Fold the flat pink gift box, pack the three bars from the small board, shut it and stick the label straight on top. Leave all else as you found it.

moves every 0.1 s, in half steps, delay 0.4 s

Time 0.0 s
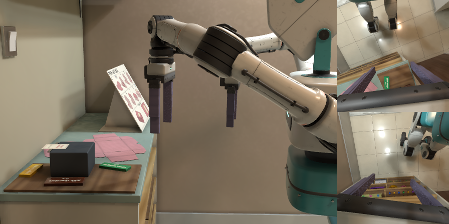C511 R557573599500600500477500403128e624500633 L495558515500600500477500403128e525504448

hold
R500496500 L500494500
R500482500e500482500 L500482500e500482500
R500466500e500464500 L500466500e500464500
R500454500e500456500 L500454500e500456500
R500448500e501456498 L500448500e500456503
R500452500e501456498 L500454500e502458501
R500460500e500458500 L500460500e500458500
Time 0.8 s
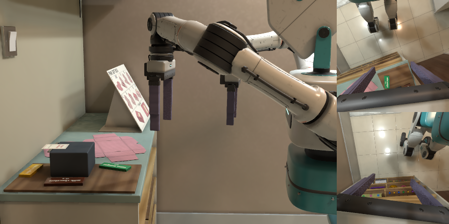C511 R557570599500600500477500403128e624499633 L495555515500600500477500403128e525502448

R500460500e500458500 L500460500e500458500
R500460500e500460500 L500460500e500460500
R500464500e499462502 L500464500e498462499
R500476500e498466503 L500476500e497466498
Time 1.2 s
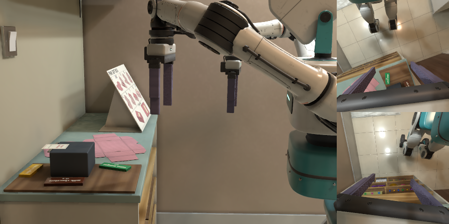C511 R557560599500600500477500403128e624489633 L495545515500600500477500403128e525493448

hold
hold
hold
hold
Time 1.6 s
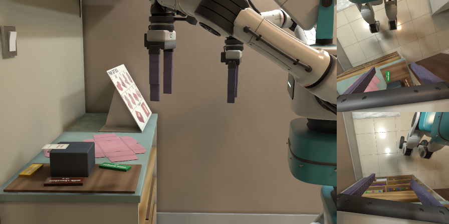C511 R557552599500600500477500403128e624480633 L495536516500600500477500403128e525484448

hold
hold
R500500503500502500500
R503500507499508502500
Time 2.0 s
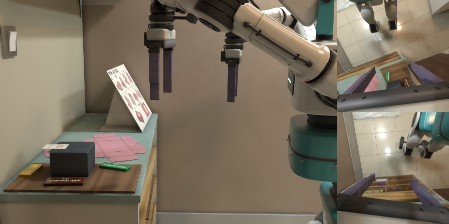C511 R557551599500600500477500403128e624478633 L495536515500600500477500403128e524482447

R505500511498516503500
R507502515495524504500
R507504517495530504500
R509506519493534503500
R511508518490538503500
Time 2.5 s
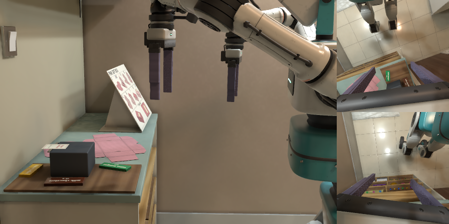C511 R557551600500600500475499403128e625479633 L495536515500600500477500403128e525482448

R510512517488544503500
R507518510486548502500
R505522504484548501500e519570521
R501524496483548500500e511582523
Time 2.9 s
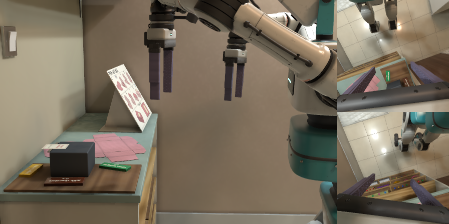C511 R559552603496600496455494411128e630485636 L495536515500600500477500403128e525482447

R495526486481546499500e500584520
R488528476481544496500e487582518
R483528465480542493500e472582514
R478526455480540493500e460582511 Le500500500
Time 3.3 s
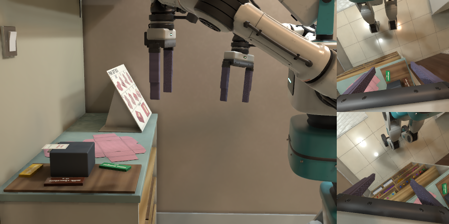C511 R560556605491599487427484433128e636498641 L495536515500600500477500403128e525482447

R474520447483536493500e450576508
R470514439487532491500e430566504
R469512433490528490500e420554498
R471506432494524491500e411540493
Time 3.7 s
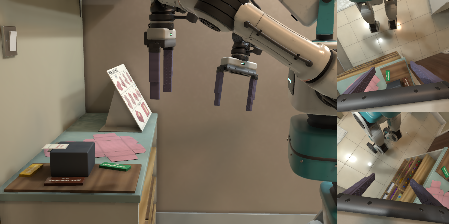C511 R558562600487596476409479464128e633517645 L495536515500600500477500403128e525482447

R472500433499522492500e411526490
R473496436502520494500e409510483
R476496438506518495500e410498481
R480494443510518497500e414488479
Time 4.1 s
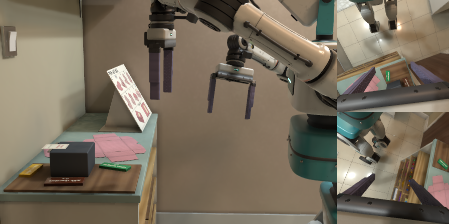C511 R553565589487594469402482487128e619532646 L495536515500600500477500403128e525482448

R484492451512516501500e420480474
R486490458513516502500e429476476
R487492466512514504500e440472474
R488492472512512504500e447470474
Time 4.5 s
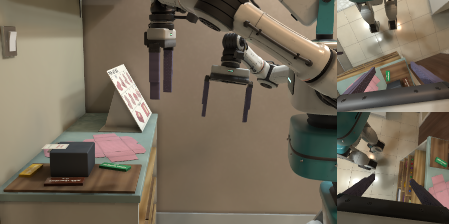C511 R546565573488595473401488505128e598535642 L495536515500600500477500403128e524482448

R491494479511512505500e456468473
R493494483511510505500e464472479
R495494486508508506500e473478483
R494496491506506505500e481484489
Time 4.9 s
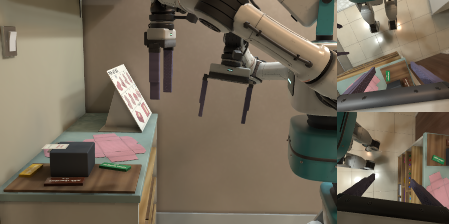C511 R543563564484597485402486515128e582529636 L495536515500600500477500403128e525482448

Re489488492
hold
R500500500500500500500
hold
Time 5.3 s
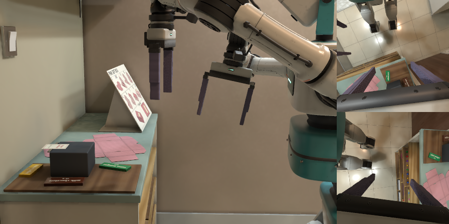C511 R541562560480598493404481521128e573523631 L495536515500600500477500403128e525482448

hold
B500500499
B503500495
B507500487
B512500478
B517500470
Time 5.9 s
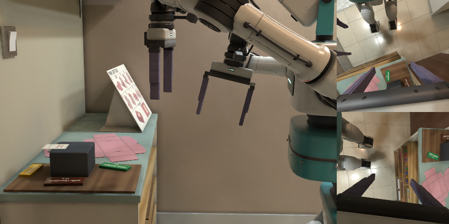C511 R540562559478597496405479522128e572522630 L495536515500600500477500403128e525482448

B521499462
R500500500 L499500502 B524499455
R502500501 L500500503 B528498448
L500500503 B531498441
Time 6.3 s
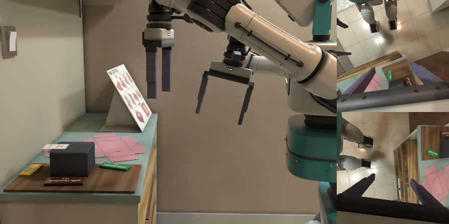C511 R540562563478597497406479526128e574522633 L493536521500600500474500404128e520482452

B534498436
B537498431
B540498427
R500500503 B541497424
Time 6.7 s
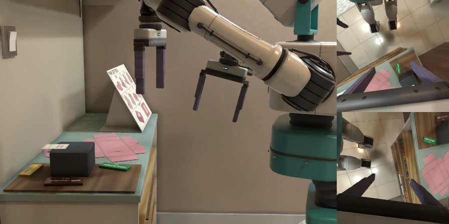C511 R538562576478597500410479538128e581522641 L486536540500600500461500408128e503482469

B542497421
R502500501500502500500 B543496419
L502500501 B544497418
B544497418
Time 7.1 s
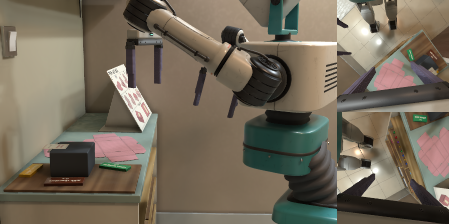C511 R539562596478597505420479556128e595522650 L480536572500600500443500418128e483482499

B543497419
B542496421
B541497424
B539497427
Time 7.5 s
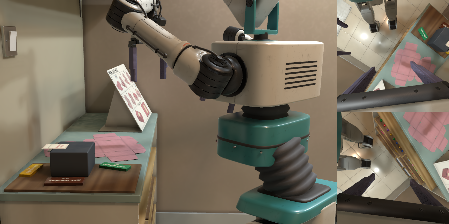C511 R545562619480597510437479575128e613522658 L483536611500600500424500435128e467482538

B537498432
B534498437
B531498442
B528499448
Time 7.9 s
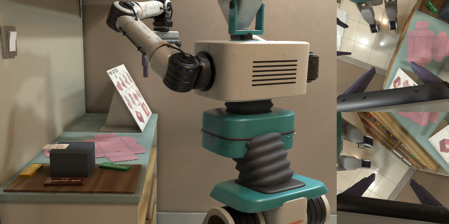C511 R557562640483597515457479588128e632522661 L494536647500600500411500455128e461482580

B524499455
R498500499 L497500498 B520499462
R498500499 B516500470
B512500478
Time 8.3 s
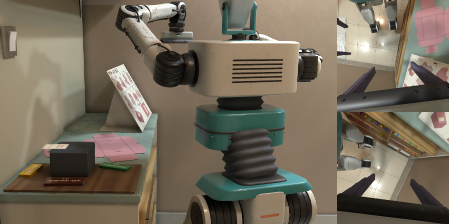C511 R570562654486597518474479594128e647522661 L510536673500600500404500473128e465482615

R498500499500498500500 B507500487
R498500499 L498498499
B500500503
B500500511
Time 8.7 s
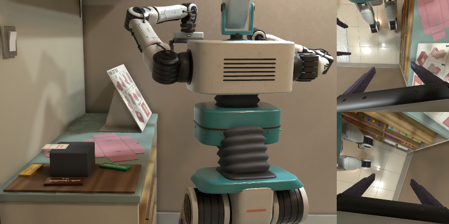C511 R579562661488597519486479597128e657522659 L521536687500600500401500485128e469482635

B500500519
B500500526
B500500533
L498500499 B500500541
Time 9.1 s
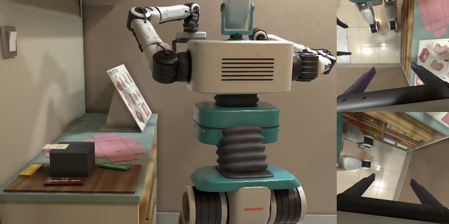C511 R580562663488597519487479597128e658522658 L523536690500600500401500487128e470482638

R499500502 B500500548
B500500554
B500500559
B500500564
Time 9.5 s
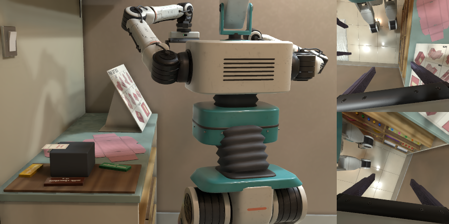C511 R573562664487597518480479596128e651522666 L514536687500600500402500479128e465482631

R498500499 B500500569
L498500499 B500500573
B500500576
B500500579
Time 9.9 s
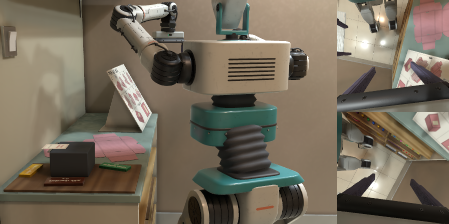C511 R560562665485597516467479592128e635522679 L499536679500600500406500466128e457482615

B500500581
B500500582
B500500582
B500500582
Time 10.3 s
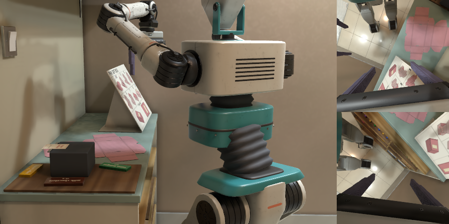C511 R537562663481597512445479581128e609522694 L474536661500600500417500444128e450482591

B500500581
B500500580
L500500500 B500500577
B500500574
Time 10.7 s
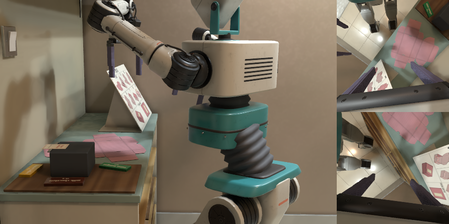C511 R518562656479597508429479567128e577522702 L457536641500600500431500428128e448482564

B500500570
B500500566
B500500560
B500500555
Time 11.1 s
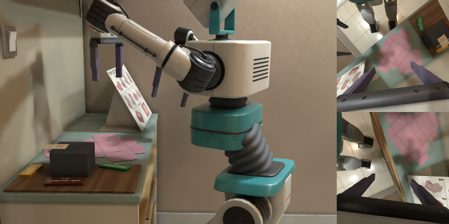C511 R497562642478597502413479546128e545522703 L442536611500600500453500411128e454482537

B500500549
B500500542
L500500503 B500500535
R500500503 B500500528
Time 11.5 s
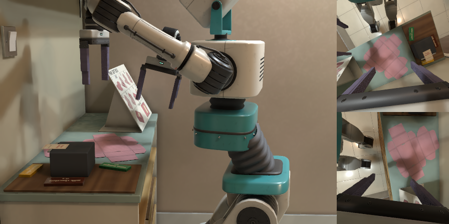C511 R484562628478597497406479527128e519522697 L437536586500600500472500404128e463482517

B500500521
B500500514
R502500501 L499500502
hold
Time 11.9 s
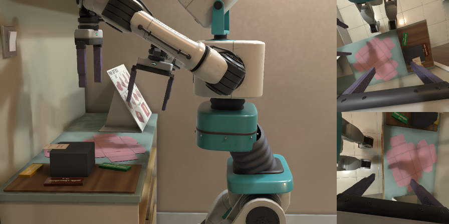C511 R477562617478597494403479514128e503522691 L436536570500600500485500401128e471482505

hold
hold
hold
R474514536502492501460e535494533 L500514510503484500460
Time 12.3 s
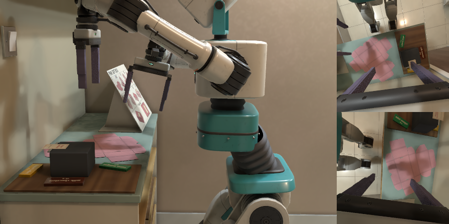C511 R476562614479597493403479510128e498522689 L436536565500600500490500401128e474482501

R447528573505484504460e566502555 L498528520507468500460e496504502
R435532586505482504460e568514552 L497534525507464500460e494510498
R433534582505482504500 L495534524507464500500e494512498
R425536569506482505460 L496534522508464499460e494510498
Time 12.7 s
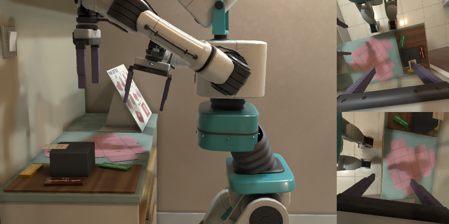C511 R476562614479597493403479510128e498522689 L436536565500600500490500401128e474482501

R417538556505482506460 L498534523508462499460
R407540533505482506460 L496534522509462501460
R400540512505482506460 L495534524509464501460
R399538486506482505460 L495532524508464499460
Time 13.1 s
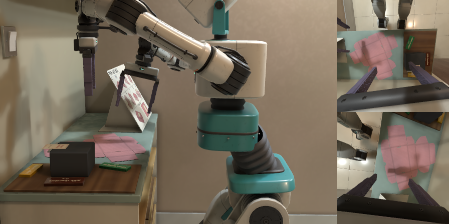C511 R463569631478597493403477497105e511524699 L435543570499600505515505401105e473484501

R398536470506482505474 L496532522508464499460
R399534462505480506500 L496532522507464500460
R408532463505482506500 L495532521507464500472
R442520475504490505500 L494534523507464500500
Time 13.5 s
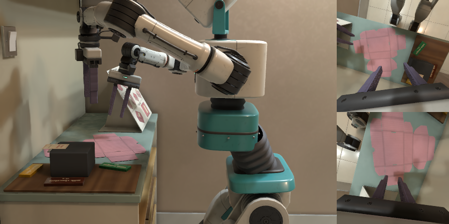C511 R443577639476597493405475483027e509528698 L435550575497599511542511410067e472486501

L493534520509462501500
L491532519509462501500e501500506
R501498496499500502500 L488534516508464499500e499500512
R500498497 L485534514508464499500e496504509
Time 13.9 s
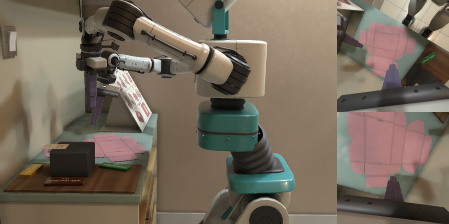C511 R422585633474596494409474469000e496531686 L434557580494599515565515426000e471487502

L483534513507464500500
L481534509509464501500
L478532506509462501500
L475532504507462500500
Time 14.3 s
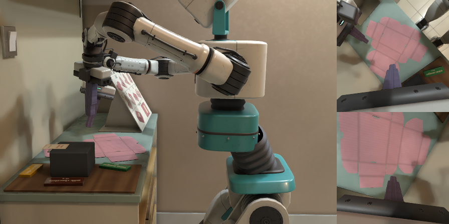C511 R420586631473596494410473467000e494532684 L432565584489598518583519448000e470488504

L476532502507464500500
L473530500507464500500
L471528496507464500500
L469526495509464501500
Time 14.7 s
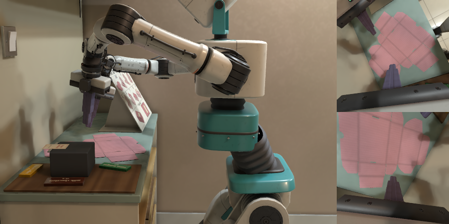C511 R420586631473596494410472467000e494532684 L427572586483596521594522475000e469490506

L470526493509464501500
L470524490507462500500
L471522489507466500500
L480512493504480501500
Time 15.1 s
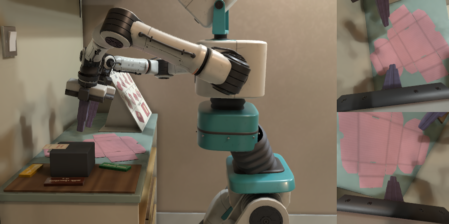C511 R420586631473596494410472467000e494532684 L422579586478595520598522503000e468492508

L494504498
L500500500500498500500
Le502494504
hold
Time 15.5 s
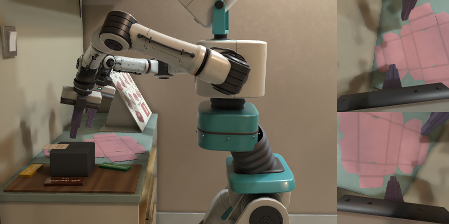C511 R420586631473596494410472467000e494532684 L415585584473594519593521530000e467494510

hold
L501536498
L502568494500498500500
L502560494
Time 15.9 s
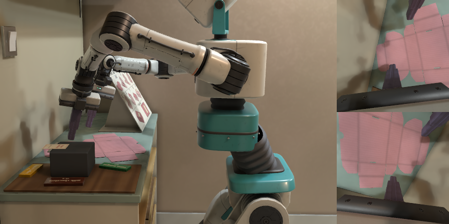C511 R420586631473596494410472467000e494532684 L414585584472594519592521534000e467494510

L501534498
L502520501
L498518499
hold
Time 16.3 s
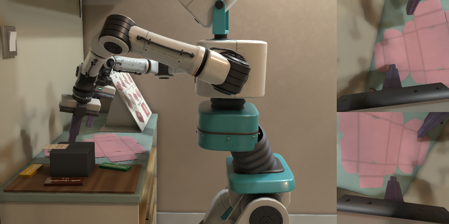C511 R420586631473596494410472467000e494532684 L414593583472594518592521534000e466497511

hold
hold
R485508494500498500500 L506508495
R471514486 L511508491e499504487
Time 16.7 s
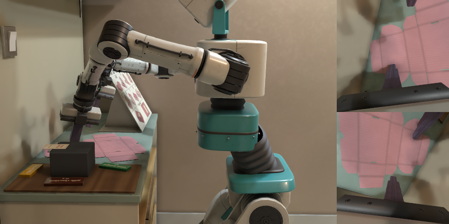C511 R420585631473596494410472467000e494531684 L415598583472594519591521535000e465499512

R469516482500498500500 L518508486e500506480
R469514482500498500500 L522508484e501504478
R467514484500498500500 L525508483e501504478
R467514484 L522508484e501504478
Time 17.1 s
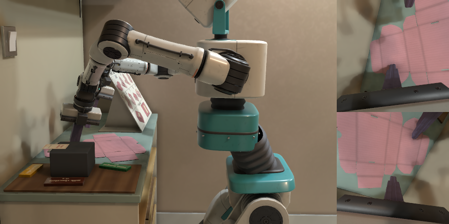C511 R418587630473596494410472467000e494532683 L415598583471594519591521535000e465499512

R467514484500498500500 L518508486
R467514484 L513508489
R469514482500496503500
R470514483 L503508500
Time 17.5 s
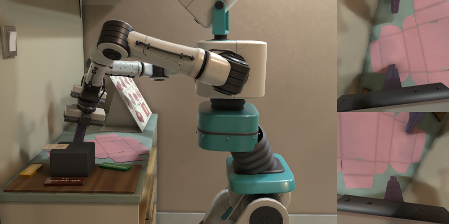C511 R411590627474596493410473465000e489533677 L419598580471594519591521535000e466499507

R481510491
R492504497500500500500
L501508498
hold
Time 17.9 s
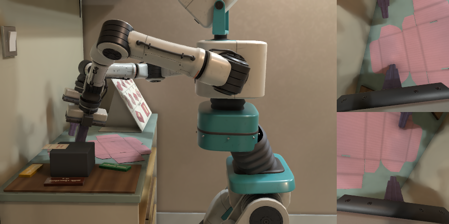C511 R404593623473596493411472463000e485533670 L420598579471594519591521535000e466499505

hold
R499514502 L501516498
R499526502500502500500 L501524498
R499528502 L501526498
R497522500
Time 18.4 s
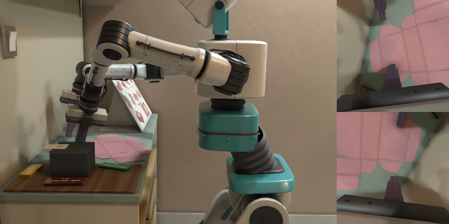C511 R402594622473596493411472463000e484534667 L420598579471594519591521535000e466499505

R498514499
R500508497
R504508488
R508510479
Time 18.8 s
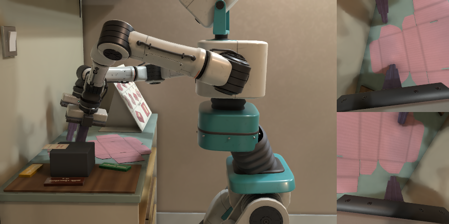C511 R402598622473596493411472464000e484535667 L420598579471594519591521535000e466500505

R509510474497500498500
R508510476494498495500
R504510481489496495500
R503508482483494493500
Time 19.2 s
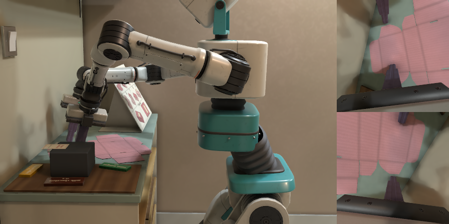C511 R403598622472596494411472464000e484536667 L420598579471594519591522535000e466500505

R505508484481492491500
R503506482481492491500
R503504482485494494500
R503502482489496495500
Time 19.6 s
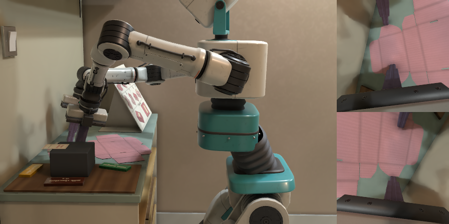C511 R403598620473596491411472465000e484536667 L420598579471594518591522535000e466500506

R503498482495498496500
R503492482498500499500
R503490482502500501500
R504490481502500501500
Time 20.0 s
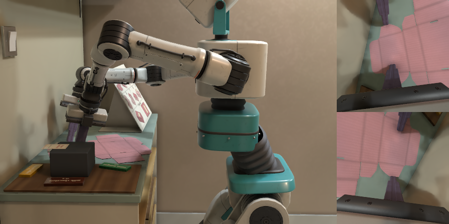C511 R403598620478595480411472464000e485537668 L420598579471594518591522535000e466500506

R506488477502500501500
R506484475
R510484470494498495500
R511488464486494492500
